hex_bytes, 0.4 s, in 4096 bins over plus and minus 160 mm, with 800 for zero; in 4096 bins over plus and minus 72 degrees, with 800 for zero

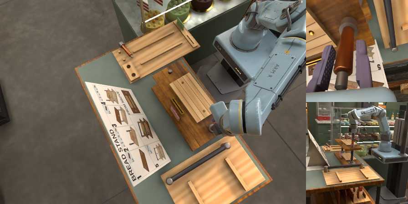R 202 605 97, 0 100 0, 34 0 -94, 32. Base. Camera 853, -5 95 32, 100 5 0

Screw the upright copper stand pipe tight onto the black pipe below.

8087BF800800800800FD0800800800
